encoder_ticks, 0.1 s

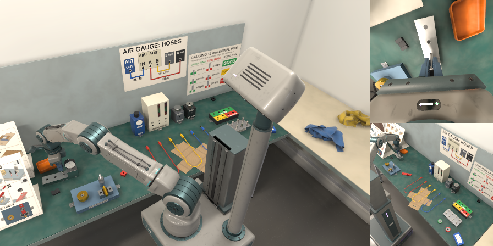R joints 62 66 -7 53 7 62 -50, 346 -623 874, -1 1 -100, -33 -95 0, 9. Torso joints 561. Base. Camera 417 445 1908, -48 -61 -63, -80 60 3
2754,2798,1963,2652,2132,2752,1483,9,561,0,0,2048

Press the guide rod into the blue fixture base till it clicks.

2753,2779,1962,2653,2130,2769,1484,0,561,0,0,2048
